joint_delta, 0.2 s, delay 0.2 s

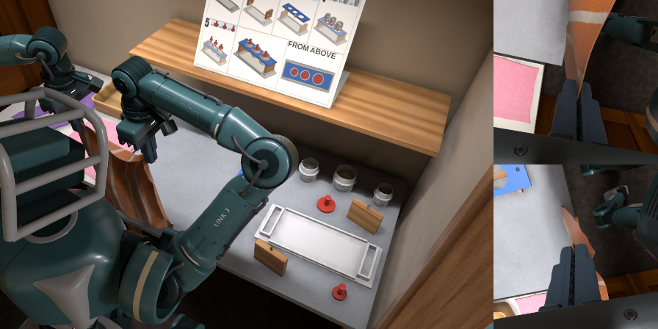R joints 144 29 -91 109 144 -98 -2, 262 -72 383, -1 0 -100, -100 8 1, 2. L joints 155 39 -107 111 -34 98 -27, 279 137 386, -1 0 -100, -100 9 1, 2. Torso joints 352. Base. Camera -224 -481 1012, 64 23 -73, 37 -93 3

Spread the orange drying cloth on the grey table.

R498515503509499494494499 L499514499503495508494498 B500500500
